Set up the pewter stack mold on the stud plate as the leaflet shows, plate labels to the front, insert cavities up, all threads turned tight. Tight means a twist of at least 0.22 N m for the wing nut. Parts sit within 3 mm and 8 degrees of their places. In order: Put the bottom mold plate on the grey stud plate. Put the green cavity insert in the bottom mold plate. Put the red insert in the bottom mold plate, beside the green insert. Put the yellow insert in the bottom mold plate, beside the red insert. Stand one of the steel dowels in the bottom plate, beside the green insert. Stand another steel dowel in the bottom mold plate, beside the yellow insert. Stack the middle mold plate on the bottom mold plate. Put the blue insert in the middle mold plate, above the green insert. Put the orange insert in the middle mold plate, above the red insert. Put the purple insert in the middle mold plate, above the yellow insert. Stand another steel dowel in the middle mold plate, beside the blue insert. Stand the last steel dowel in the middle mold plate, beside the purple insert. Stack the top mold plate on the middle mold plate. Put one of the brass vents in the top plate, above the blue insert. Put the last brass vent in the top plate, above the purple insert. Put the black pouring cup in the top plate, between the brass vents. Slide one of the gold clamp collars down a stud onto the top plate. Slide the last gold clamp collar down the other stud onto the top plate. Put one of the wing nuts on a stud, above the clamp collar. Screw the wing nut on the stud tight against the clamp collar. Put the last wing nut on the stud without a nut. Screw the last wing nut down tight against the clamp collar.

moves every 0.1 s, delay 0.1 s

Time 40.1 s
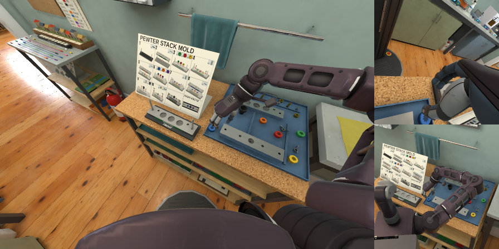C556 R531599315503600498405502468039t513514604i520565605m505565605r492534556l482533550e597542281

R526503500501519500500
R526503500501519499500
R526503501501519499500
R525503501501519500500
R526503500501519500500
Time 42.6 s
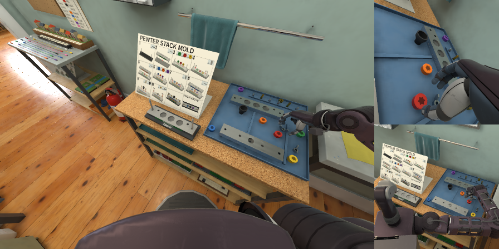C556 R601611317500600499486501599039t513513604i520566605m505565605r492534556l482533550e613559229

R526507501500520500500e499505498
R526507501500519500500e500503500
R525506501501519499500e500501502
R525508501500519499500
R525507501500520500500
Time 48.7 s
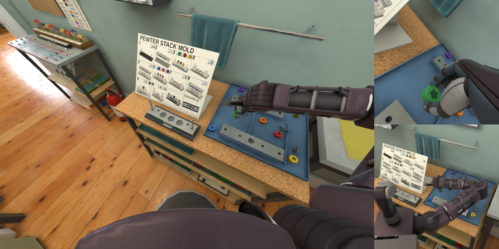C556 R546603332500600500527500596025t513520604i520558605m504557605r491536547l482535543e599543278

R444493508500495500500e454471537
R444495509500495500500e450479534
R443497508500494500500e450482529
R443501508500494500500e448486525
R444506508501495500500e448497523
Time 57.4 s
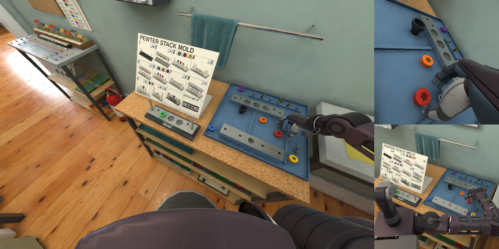C556 R602618319500600500490500600040t512513604i520565605m505566605r491534555l482533550e613558231

hold
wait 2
R497499501
hold
hold
R499500500
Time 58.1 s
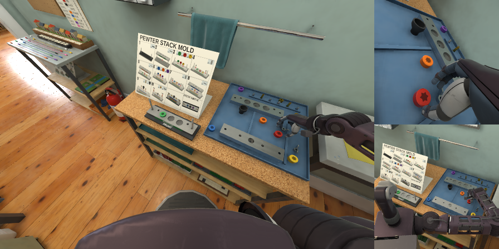C556 R602618319500600500490500600040t512513604i520565605m505566605r491534555l482533550e613558232

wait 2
R497507499
R496514499
R496515499
R498512499
R499506500
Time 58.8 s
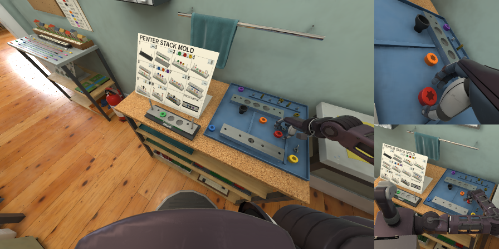C556 R601623318500600500490500600040t512513604i520565605m505566605r491534555l482533550e613558233

R499502500
hold
R499500500500499500500t500505500i500495500m500495500
hold
Rt500505500i500495500m500495500
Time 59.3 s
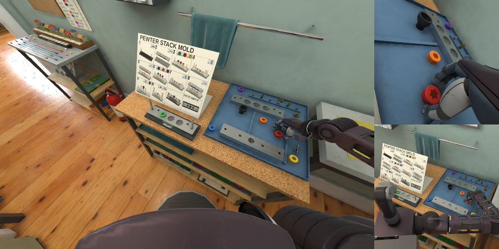C556 R601624318500600500489500599035t513515604i520563605m505563605r491534555l482533550e613558233

Rt500504500i500495500m500495500
Rt500504500i500495500m500495500
Rt500499500i500499500m500498500
Rt501507499i499497499m500498499
Rt501514497i499495499m500495498r500500498l500500498
Rt502520495i499492498m500493497l501500498
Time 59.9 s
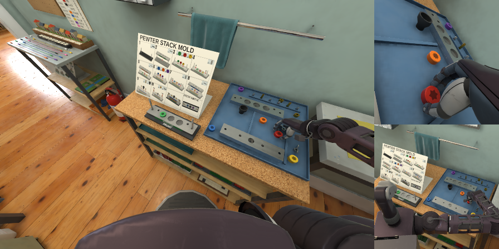C556 R601624318500600500489500599028t513518605i520558605m505558605r491534555l482533550e613558233

Rt501518495r500500497
Rt501518495i499489497m500491497l501501498
Rr500500498
Rr500500498l500500498
hold
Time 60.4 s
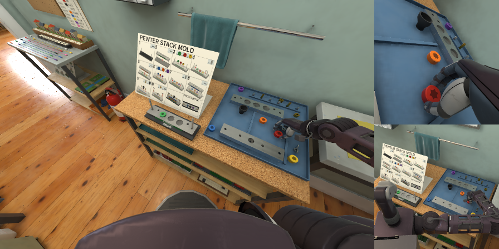C556 R601624318500600500489500599025t512520604i520558605m506558605r491534552l482534547e613558233

R496494500t503518495i498490498r500500498l500500498
R492485501
R480478503500501500500m499491497r500501498l500501498
R463476506
R451478508500501500500
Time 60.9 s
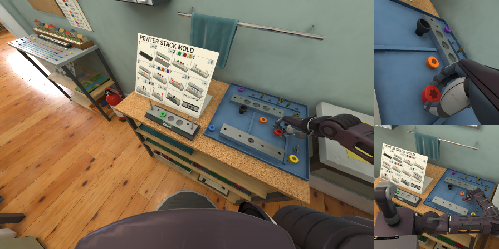C556 R597619319500600500490500599025t513520604i520558606m505558605r492534549l482534544e613558233

R446480509500501500500i499490497r500501499l500501499
R445482509500502500500
R443483509
R443484509500501500500e491484543
R443484509500501500500e488482548
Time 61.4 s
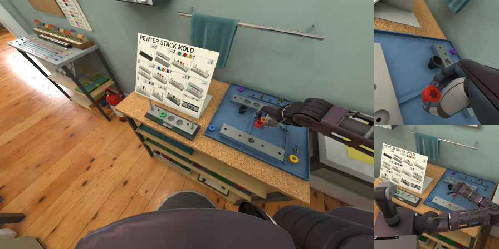C556 R571609323500600500492500600025t513520604i520558605m505557605r492535548l482535543e612553247

R444485509e483481550
R443486508500501501500e476482552
R443486508500502501500e471482552
R443487509e465484552
R442488509500501500500e460484550
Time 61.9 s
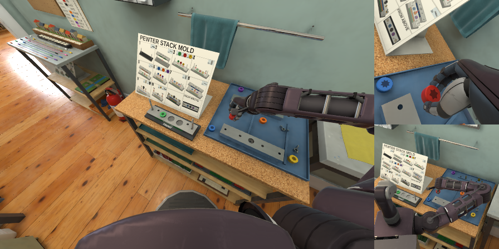C556 R542602328500600500495500600025t513520604i520558605m505557605r492535548l482535543e602544273

R442489508500501500500e454479546
R442489508e445471541
R442490508500501500500e441468535
R443496508501502500500e438472529
R445507508e441487525
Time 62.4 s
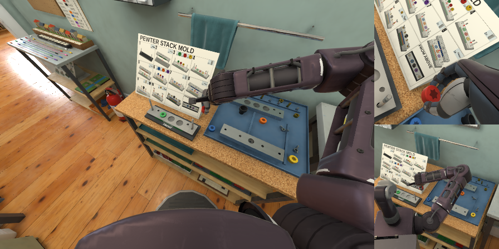C556 R512597333500600500497500600025t513520604i520558605m505557605r492535548l482535543e577532296

R447518508e444506524
R451528507500501501500e449521522
R456533506e454524517
R462532505500501500500e460527513
R471527503e468523508
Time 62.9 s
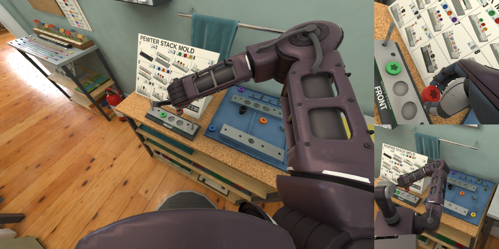C556 R487607337500600500499500600025t513520604i520558605m505557605r492535548l482535543e549534308

R481521502
R490514501
Rt501518495r500501499
hold
R500500499
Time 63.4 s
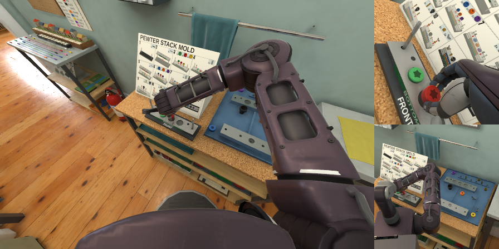C556 R478616339500600500500500600025t513520604i520558605m505557605r492536547l482535543e539541311

hold
hold
hold
R500499499
hold
R500499498
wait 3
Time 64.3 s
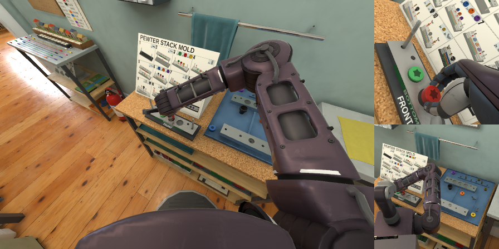C556 R478616338500600500500500600025t512520604i520558605m505558605r492536547l482535543e539541311

hold
R499501499500501500500
R499502499
R499502499
R499503499
R499504499
R499505499
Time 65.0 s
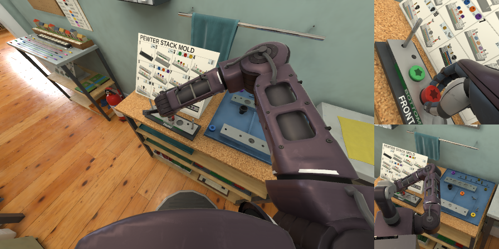C556 R478617338500600500501500600025t512520604i520558605m505558605r492536547l482535543e539542311

R499505499
R500504499
hold
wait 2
Rt501509498i499495499m500496499
Rt499500500i500499500m500499500
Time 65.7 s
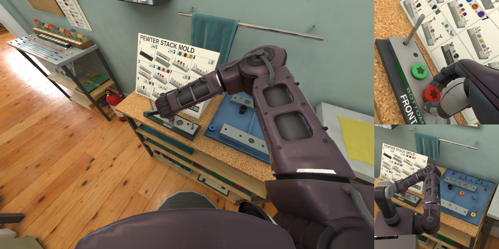C556 R478619338500600500501500600025t512520604i520557605m505557605r492536547l482535543e539544311

Rt500498500i500502500m500502500
Rt500496500i500505500m500504500
R499500500t501495500i500507500m500506500r500500501l500500501
Ri500507500m500505500r500500503l501497503
Ri499506500r500499504l500499503
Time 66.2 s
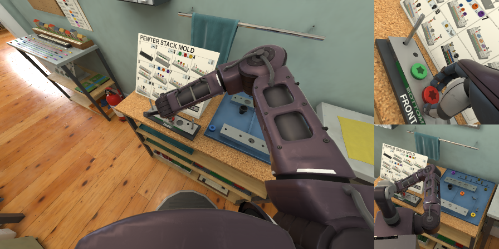C556 R478619338500600500501500600033t512516605i520561605m505562605r492536547l481535543e539544311

Rt501500500r500497504l500499505
Rt500501500m501501500r500498505
Rl501499503
Ri500499500r500500502l501499502
Rr500500501
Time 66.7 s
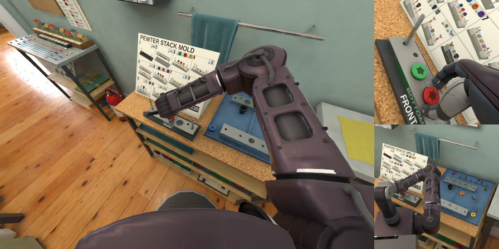C556 R478619338500600500501500600039t513514605i519567605m505565605r492534554l482533549e538544311

Ri500498500r500500501
R500498499i500498500
R503490499i501498500
R509481501t500501500
R522473503i500499500m500499500e523478495
R535470504e535474491
